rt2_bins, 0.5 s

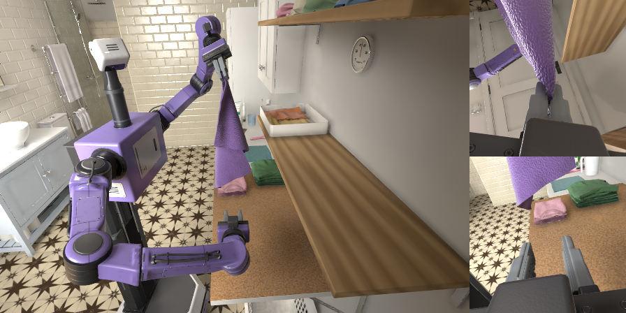R 494 -190 1076, -14 97 -21, 99 15 0, 36. L 449 26 1502, 34 -63 -70, 91 4 40, 7. Base. Camera 597 -817 1647, -12 87 -47, 99 12 -3

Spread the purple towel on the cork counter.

0 128 128 128 128 128 128 159 125 126 130 97 160 161 243 128 128 128
